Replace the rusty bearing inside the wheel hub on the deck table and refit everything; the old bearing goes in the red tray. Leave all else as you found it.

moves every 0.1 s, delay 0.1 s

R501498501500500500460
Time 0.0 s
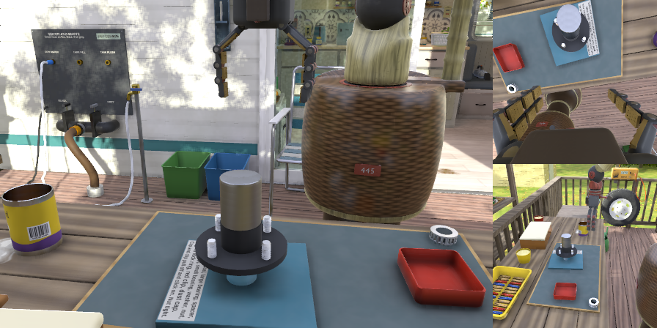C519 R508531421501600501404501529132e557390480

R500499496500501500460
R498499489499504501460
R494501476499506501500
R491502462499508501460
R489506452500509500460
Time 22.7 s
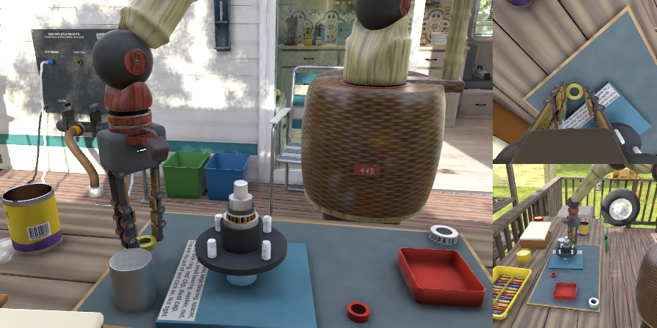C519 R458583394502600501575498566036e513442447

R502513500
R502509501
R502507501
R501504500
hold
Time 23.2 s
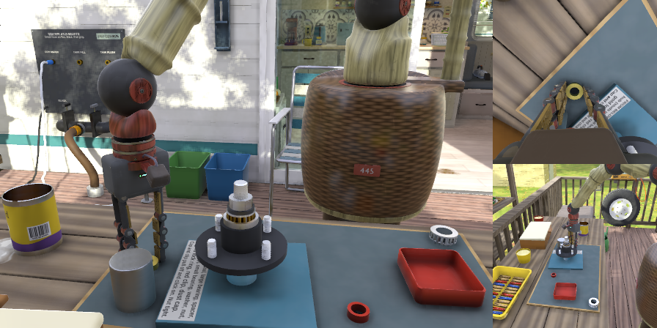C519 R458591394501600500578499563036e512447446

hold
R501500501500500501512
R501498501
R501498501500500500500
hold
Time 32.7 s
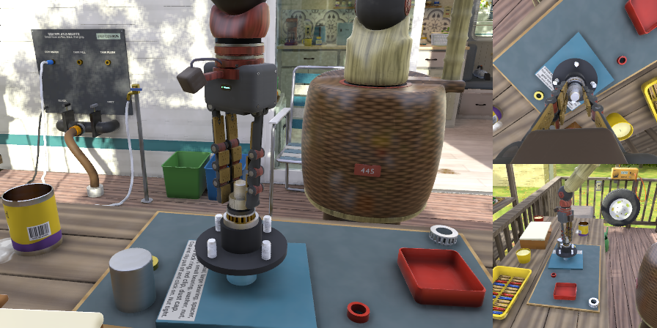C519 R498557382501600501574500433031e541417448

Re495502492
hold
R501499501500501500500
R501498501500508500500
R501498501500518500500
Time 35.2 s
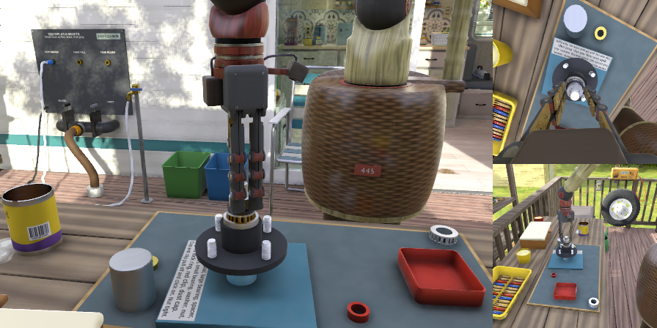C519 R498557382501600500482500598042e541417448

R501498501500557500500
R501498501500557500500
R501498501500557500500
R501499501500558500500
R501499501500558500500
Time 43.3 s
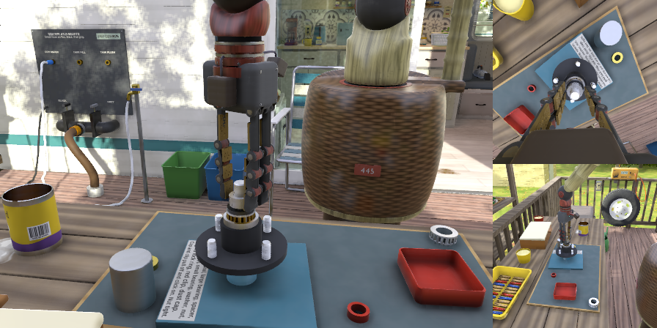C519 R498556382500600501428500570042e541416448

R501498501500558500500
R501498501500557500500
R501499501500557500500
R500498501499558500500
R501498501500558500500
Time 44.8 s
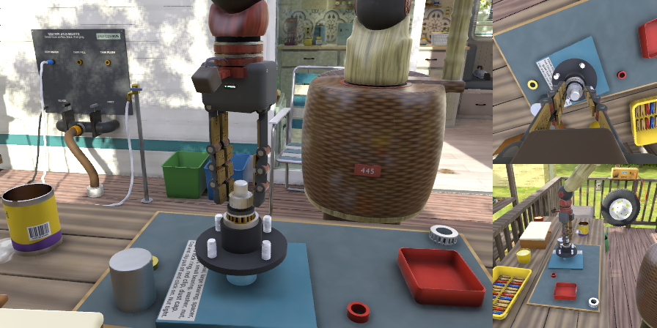C519 R498556382501600501591499458042e541416448

hold
hold
hold
hold
hold
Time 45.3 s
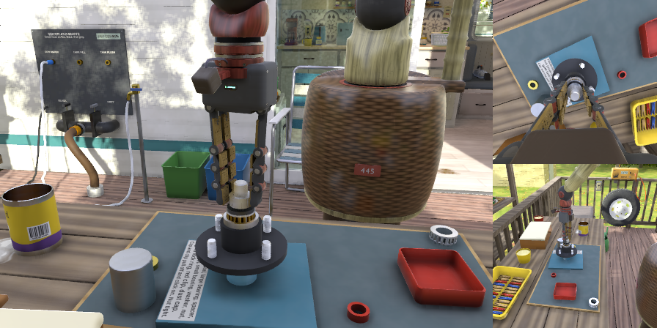C519 R498556382501600501591499458032e541416448

hold
hold
R501497501500499500500
R501495501500492500500
R501492501500482500500
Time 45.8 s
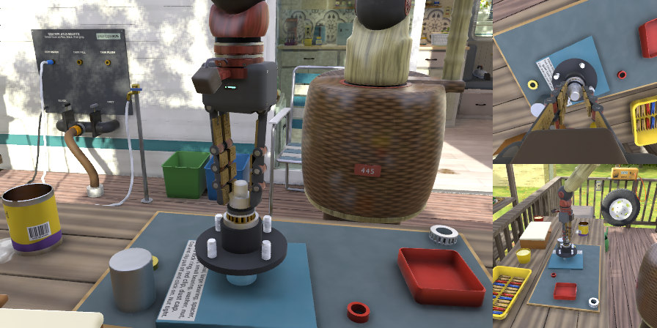C519 R498556382501600501591499458031e541416448

R501492501500465500500
R501492501500451500500
R501492501500444500500
R501492501500443500500
R501492501499443500500
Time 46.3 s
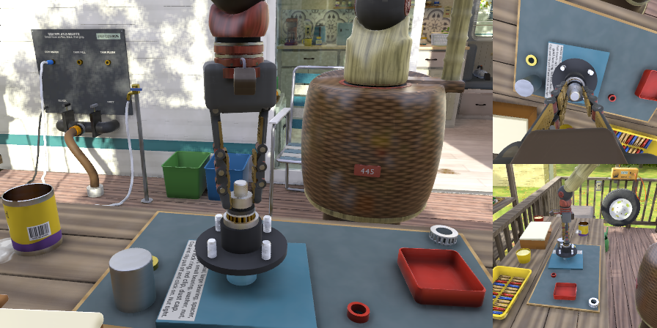C519 R498556382501600501597499524031e541416448

R501492501499443500500
R501492500500442500500
R501492500500442500500
R501492500500442500500
R501492501500443500500
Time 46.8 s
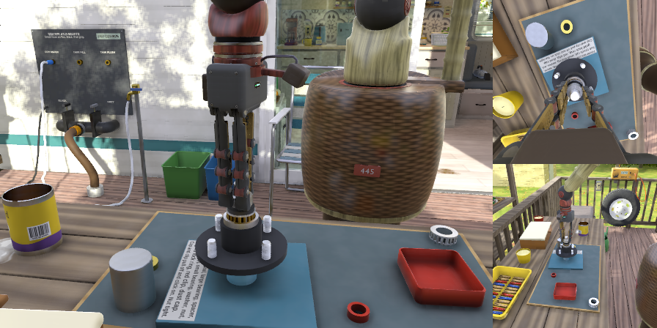C519 R498556382501600501529499596031e541416448

R502492501500443500500
R502492501500442500500
R502492501499442500500
R502493501499442500500
R502493501500442500500
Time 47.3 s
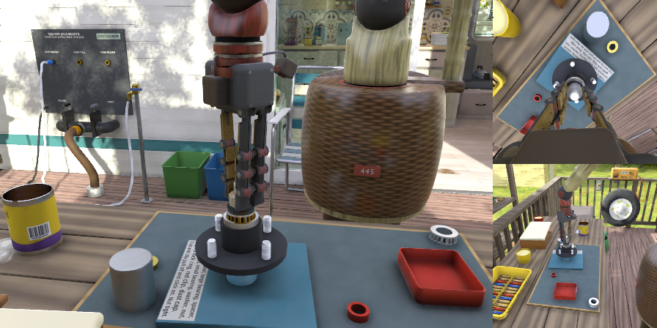C519 R498556382501600501432500573031e541416448

R502493501500443500500
R502493501500443500500
R502493501500442500500
R501493502500442500500
R501493502500443500500
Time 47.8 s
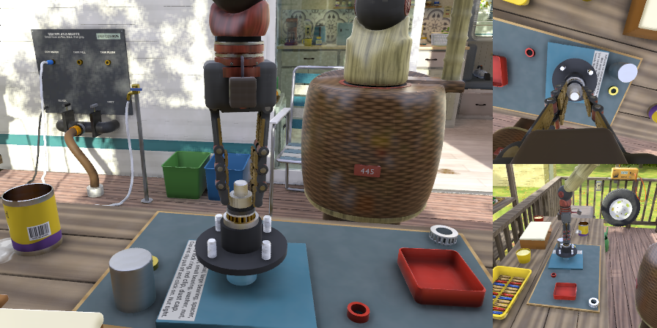C519 R498556382500600501402501478031e541416448

R501493502500443500500
R501493502500442500500
R501493502500442500500
R501493502500442500500
R501493501500443500500
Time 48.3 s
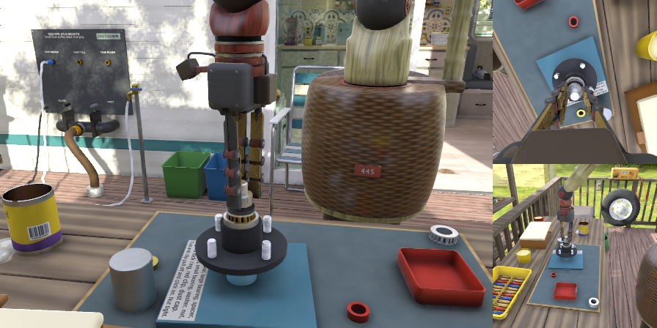C519 R498556382501600500470501405031e541416449

R501493501500443500500
R501493501500442500500
R500493501500446500500
R500493501500466500500
R500493501500487500500
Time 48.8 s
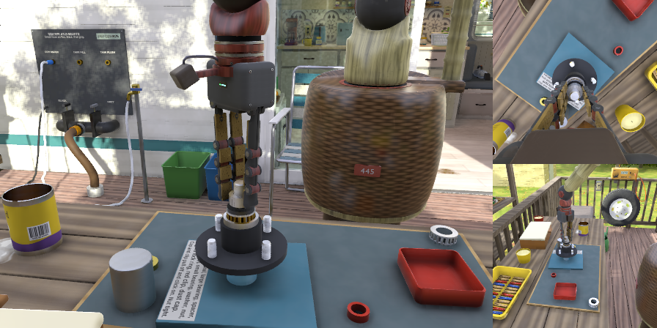C519 R498556382501600501559500419031e541416449

hold
hold
R500495501500500500510
R501497501
hold
R500498501
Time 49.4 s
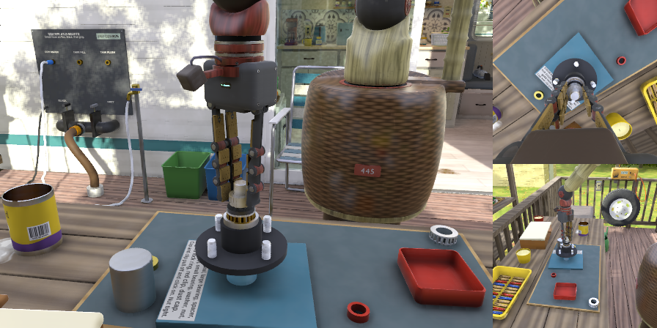C519 R498556382501600500575500433031e541416448

hold
hold
R501499500
R501498501500502500500
R501498501500508500500
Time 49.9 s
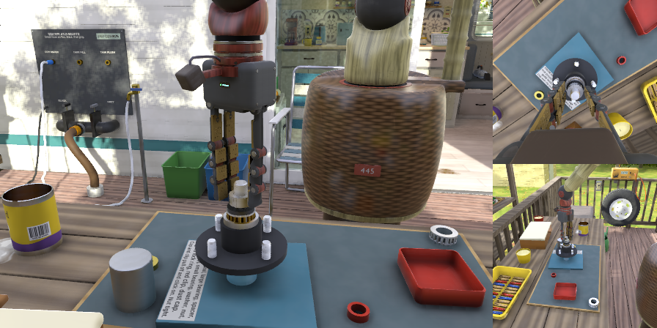C519 R498556382501600501574500433041e541417448

R501498501500518500500
R501498501500535500500
R501498501500549500500
R501498501500556500500
R501498501500557500500
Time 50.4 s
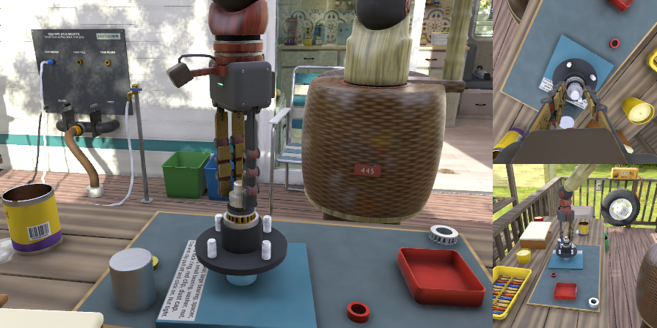C519 R498556382501600501536500407041e541416448

R501498501500557500500
R501499501500558500500
R501499501500558500500
R501498501501557500500
R501498500501557500500
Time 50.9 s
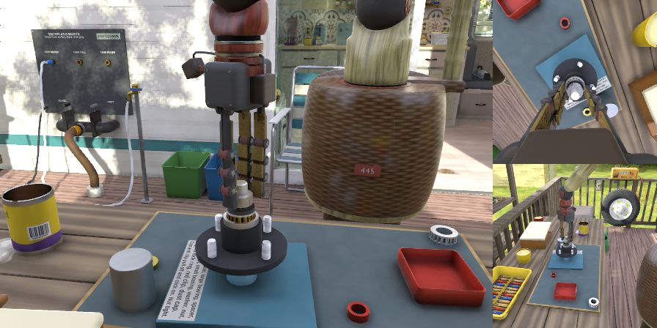C519 R498556382501600500446501416041e541416448

R500498500500558500500
R501498501500558500500
R501498502500557500500
R501498501500557500500
R501498501500558500500
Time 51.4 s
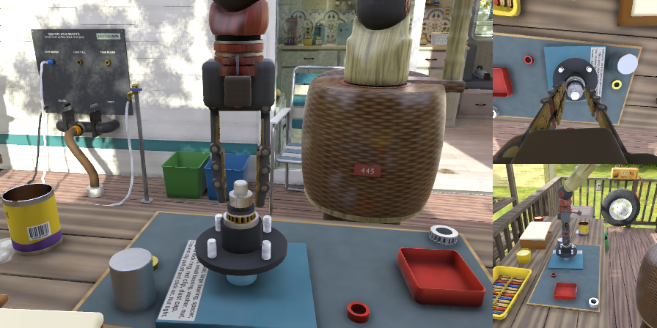C519 R498556382501600501401501514041e541416448

R501498501500558500500
R501498501500557500500
R500498501500557500500
R500498501500558500500
R501499501500558500500
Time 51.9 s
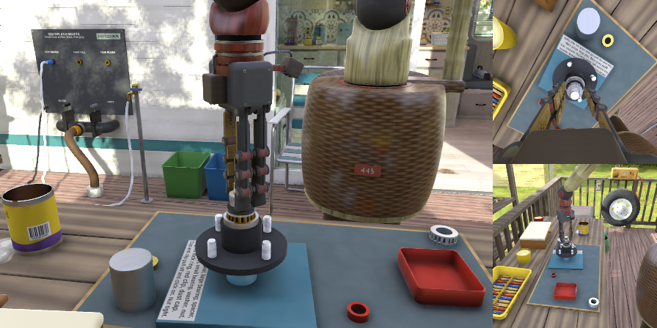C519 R498556382501600501462500593041e541416448

R501499500500557500500
R501498501500557500500
R501498501500558500500
R501498501500558500500
R501498501500557500500
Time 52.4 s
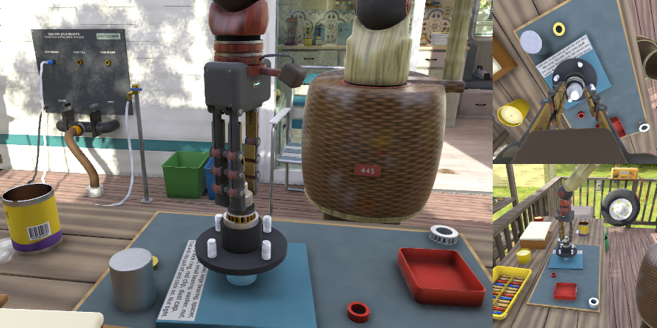C519 R498556382501600501561499579041e541417448

R501498501500557500500
R501498501500558500500
R501498501500558500500
R501498501500553500500
R501499501500534501500
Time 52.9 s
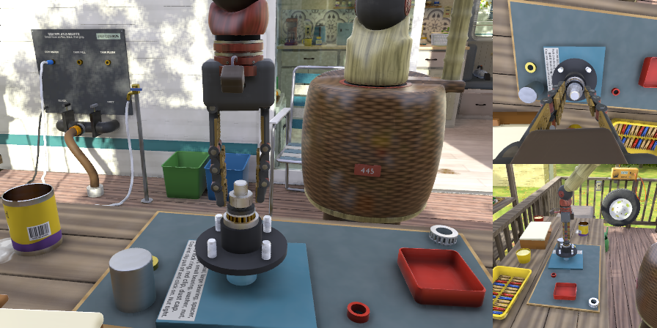C519 R498556382501600501599499487041e541416448

R501499500500513501500
R501498500500502500500
R501498501500500500480
hold
R501498501
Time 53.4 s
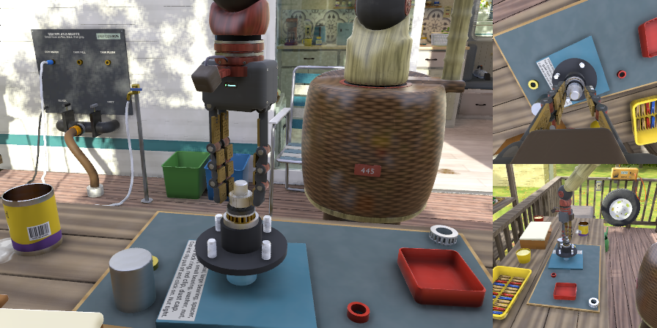C519 R498556382501600501590500457041e541417448

hold
hold
hold
hold
hold
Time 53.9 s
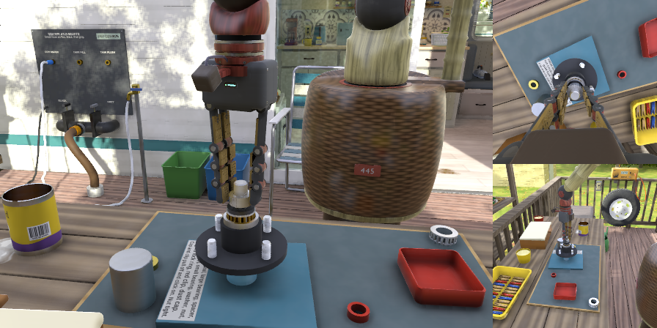C519 R498556382501600501591500458032e541416448

R501498501500498500500
R501496501500492500500
R501493501500482500500
R501493501500466500500
R501493501500451500500
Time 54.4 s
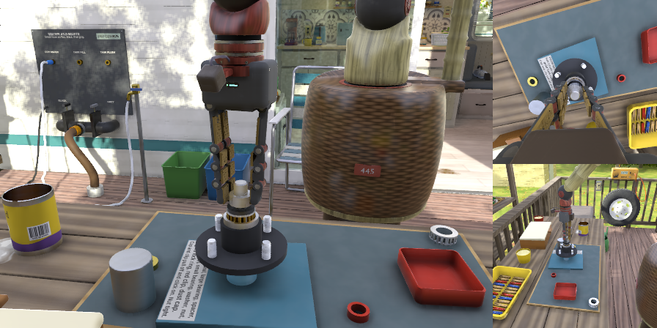C519 R498556382501600501594500465032e541416448

R501493501500444500500
R501493501500443500500
R501493501500443500500
R501493501500442500500
R501493501500442500500
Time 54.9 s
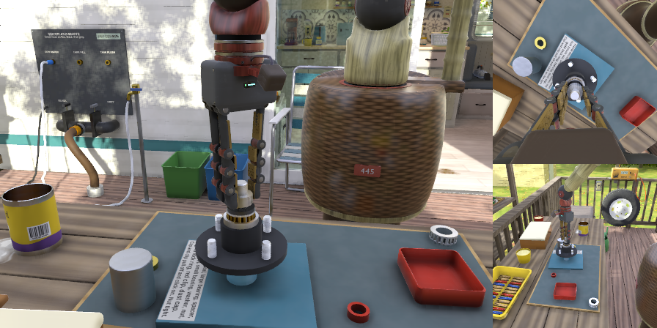C519 R498556382501600501586499552032e541416449

R501493501500442500500
R501493501500443500500
R501493501500443500500
R501493501500442500500
R501493501500442500500
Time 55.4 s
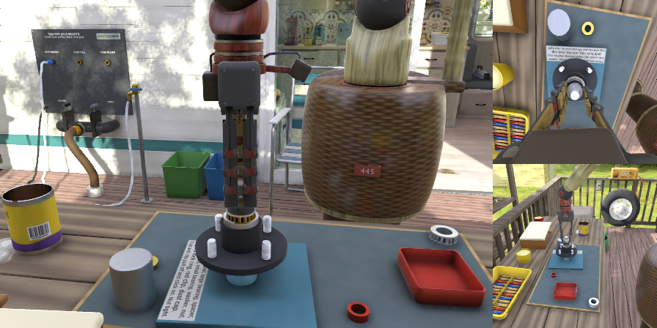C519 R498555382501600501488500599032e541416449

R501493501500442500500
R501493501500442500500
R501493501500443500500
R501494501500443500500
R501494501500442500500
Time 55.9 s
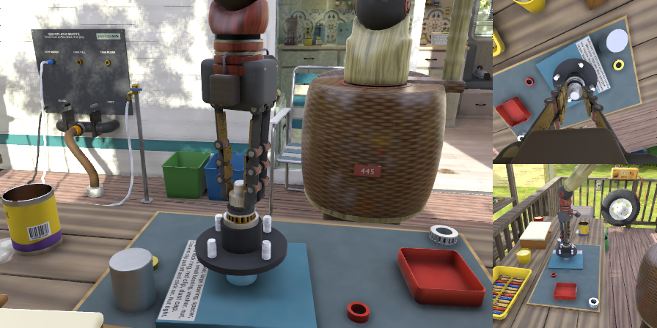C519 R498555382501600501408500539032e541416449

R501494501500442500500
R501494501500443500500
R501494501500443500500
R501494501500442500500
R501494501500442500500
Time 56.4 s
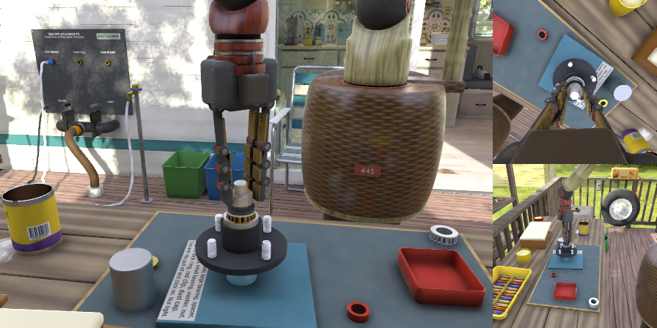C519 R498555382501600501419501441032e541416449

R501494501500442500500
R501494501500442500500
R501494501500443500500
R501494501500443500500
R501494501500442500500
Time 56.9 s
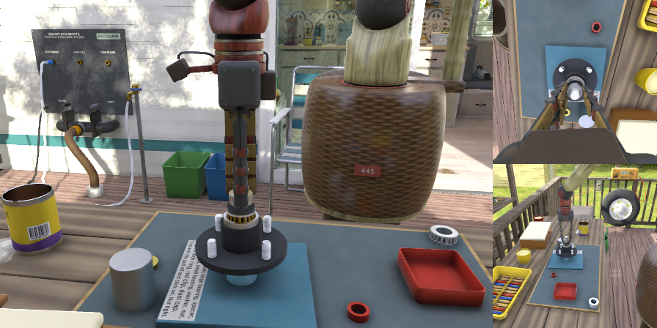C519 R498555382501600501511501401032e541416449

R501494501500446500500
R501494501500465500500
hold
hold
hold
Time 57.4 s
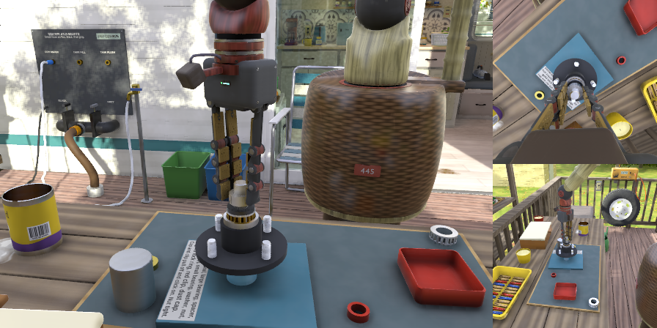C519 R498555382501600501574500433032e542416449

R501496501500500500510
R501498501
hold
hold
hold
R501499501
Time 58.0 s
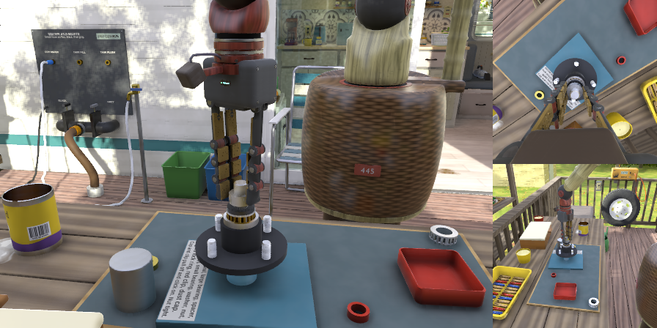C519 R498555382501600501574500433033e541416448

hold
R501500501500501500500
R501499501500508500500
R501499502500518500500
R501498502500535500500
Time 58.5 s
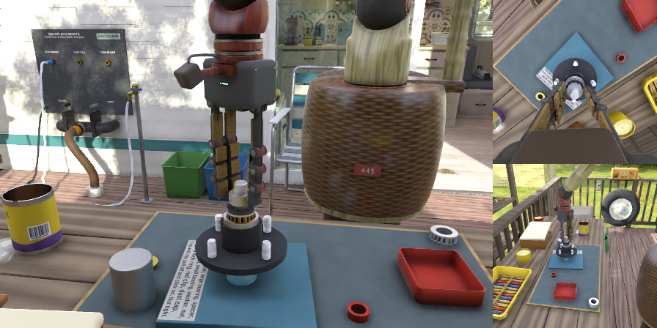C519 R498555382501600501569500427042e541417448

R501498501500549500500
R501498500500556500500
R501499501500557500500
R501498501500558500500
R501498501500558501500
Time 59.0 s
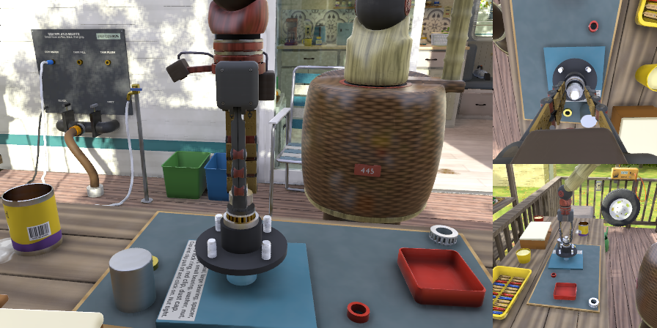C519 R498555382501600501485501401042e541417448

R501498501500557501500
R501498501500557500500
R501498501500558500500
R500498501500558500500
R501499501500557500500
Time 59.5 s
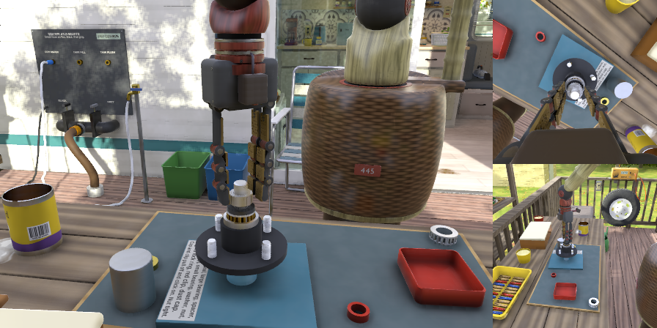C519 R498555382500600501407501464042e541416449

R501498501500557500500
R501498501500557500500
R501498501500558500500
R501498501500558500500
R501498501500558500500
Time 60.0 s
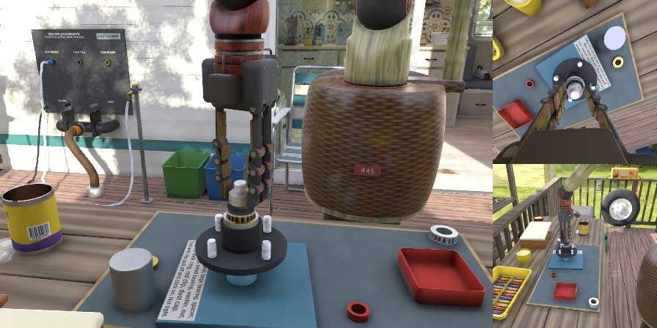C519 R498555382501600501415500553042e541417448

R501498500500557500500
R501498500499557500500
R501498501499557500500
R501498502500558500500
R500498501500558500500
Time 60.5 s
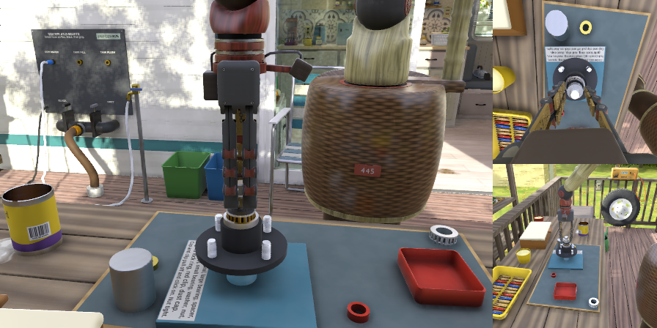C519 R498555382501600500503500600042e541416449

R500499500500557500500
R501499501500557500500
R501498501500558500500
R501498501500558500500
R501498501500557500500
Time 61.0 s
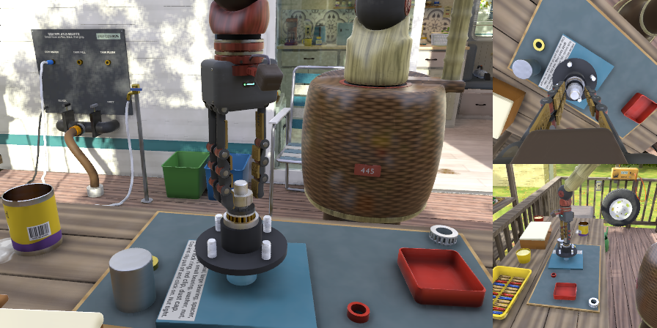C519 R498555382501600501593499538042e541417449

R501498501500557500500
R501498501500554500500
R501498501500535500500
hold
hold
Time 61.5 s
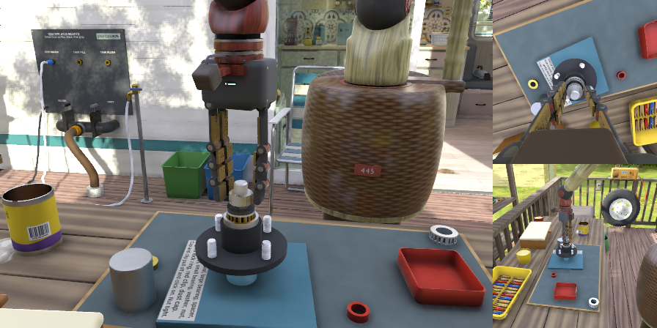C519 R498555382501600501591499458042e541417449

R501498501500500500480
hold
hold
hold
hold
hold
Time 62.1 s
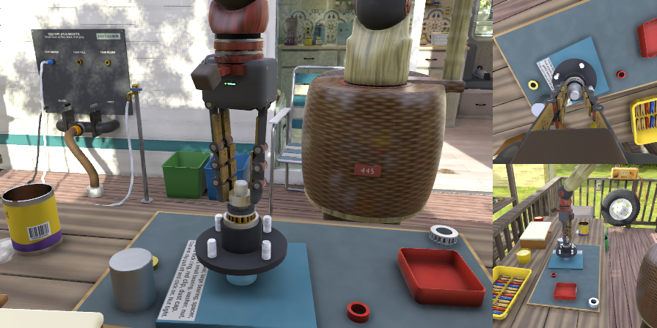C519 R498555382501600501590499457032e541417449

hold
hold
R500498500500498501500
R500496500500491501500
R500493501500482500500
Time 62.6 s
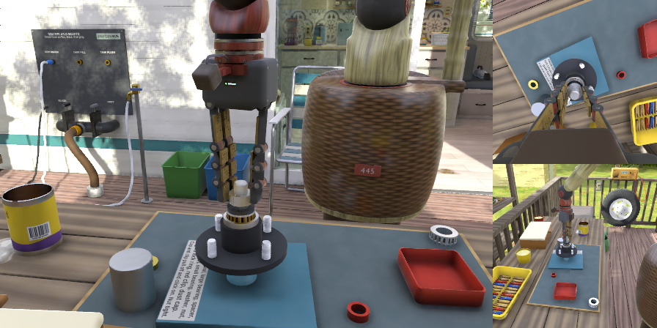C519 R498555382501600501591499460032e541417449

R500493501499466500500
R500493500499451501500
R500493500499444501500
R501493500499443500500
R501493500499443500500
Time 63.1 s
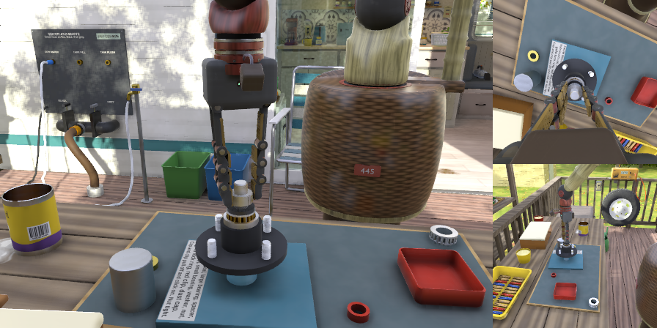C519 R498555383501600501594499533031e542416449

R501493500499442500500
R501493500499442500500
R501498501500443500500
R501501501500443500500
R501501501500442500500
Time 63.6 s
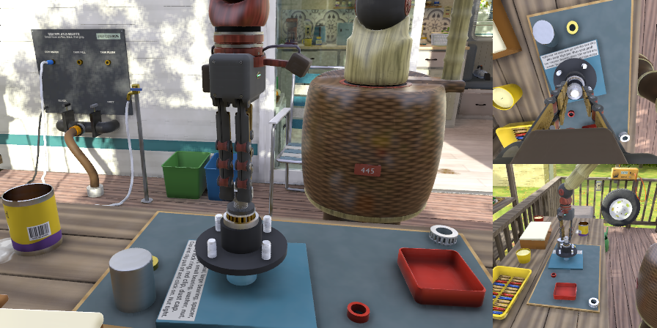C519 R498553382501600500529500596031e542416449

R501499501500442500500
R502498501500442500500
R502498501500443500500
R501498501500443500500
R501499501500442500500
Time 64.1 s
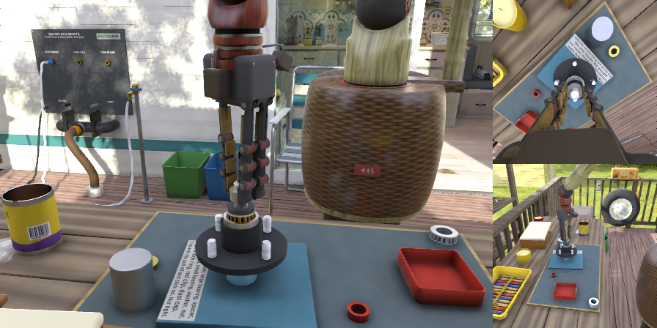C519 R498554382501600500432500573031e542416449

R501498501500442501500
R501498501500443501500
R501498501500443500500
R501498501500443500500
R501498501500442500500
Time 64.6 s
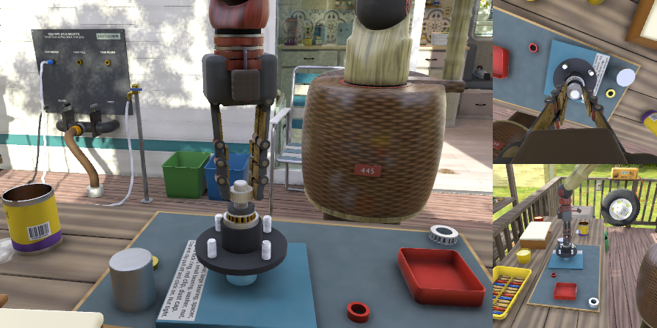C519 R498554382501600501405501468031e542416449

R501498501500442500500
R501498501500442500500
R501498501500443500500
R501498501500443500500
R501498501500442500500
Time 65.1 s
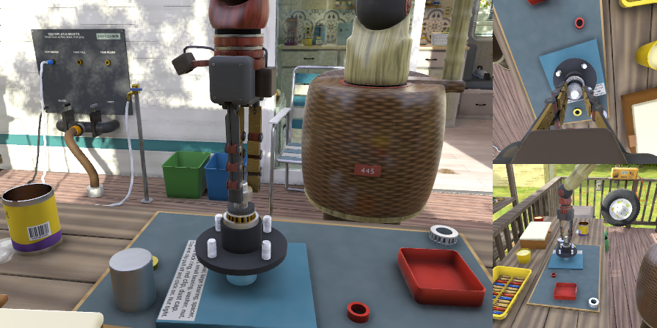C519 R498554382501600501470501405031e542416449

R501498501499442500500
R501498501499443500500
R501498501500447500500
R501498501500465500500
hold
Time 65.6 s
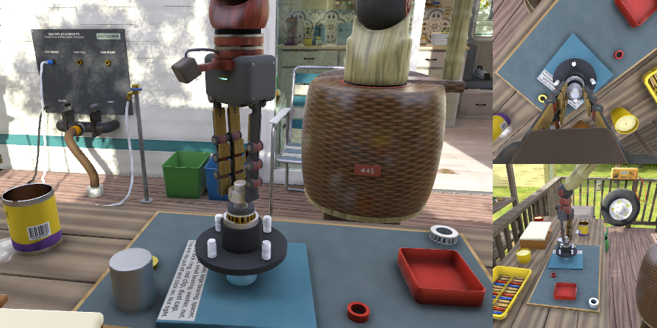C519 R498554382501600501565500424031e542416449

hold
hold
R500493501500505500500
R500486501500511500500
R501476501500515500500
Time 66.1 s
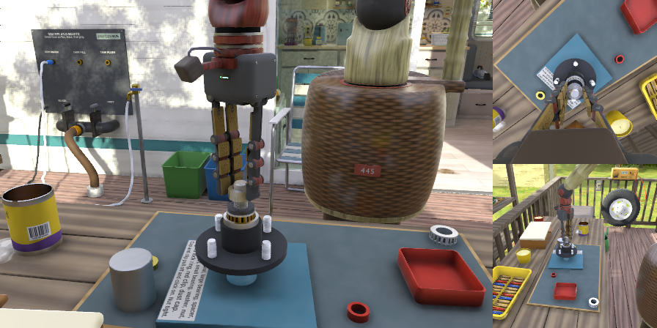C519 R498553382501600501571500429031e542416449

R502469501500518501500
R507469501500520501500
R514476501500520500500
R525490499500520499500
R534503498500520499500
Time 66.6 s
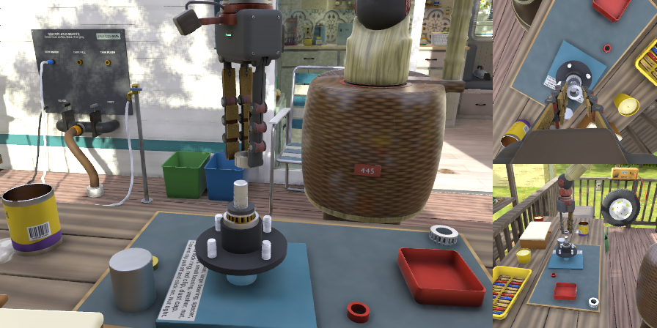C519 R502540382500600500543500410031e546409454

R539515498501520500500
R540523498500519500500
R538529498500519500500
R534532499500520499500
R530536499499520499500
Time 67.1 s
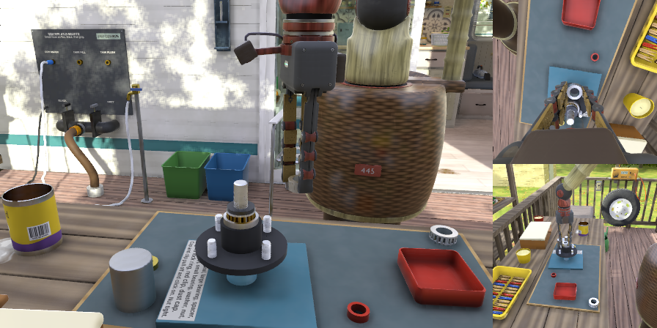C519 R521551381500600501509501400031e554409451

R526539500499520500500
R523541501500519500500
R519542500500519500500
R514543500499520499500
R509541500499520500500
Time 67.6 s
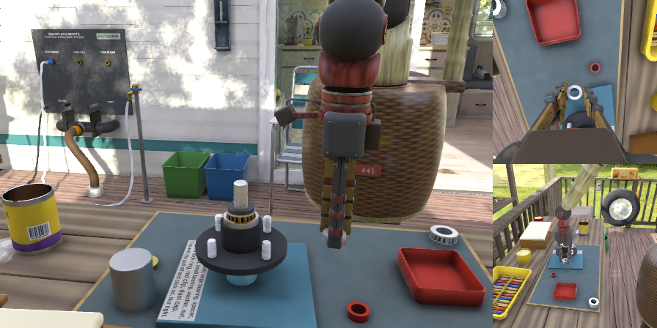C519 R533573380500600501473502404031e556419441

R505533501499517500500
R502524501499513500500
R501516501499508500500
R500512502
R500509501500500500500
